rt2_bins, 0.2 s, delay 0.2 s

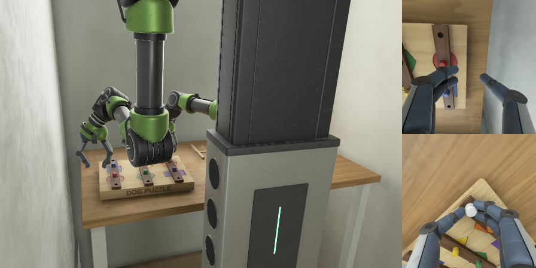R 579 78 62, -4 -4 -100, -62 -78 6, 13, tips 0 -14 144, 12 16 146, -12 16 146. L 432 358 102, 1 0 -100, 7 100 0, 39, tips 0 29 146, 12 -27 147, -12 -27 147. Base. Camera -674 341 563, 90 -30 -31, -30 -95 4

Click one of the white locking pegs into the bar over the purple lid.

0 127 127 134 128 128 128 210 128 127 128 128 129 128 128 129 128 128 128 128 128 128 128 176 128 128 128 128 128 128 128 128 128 128 128 128
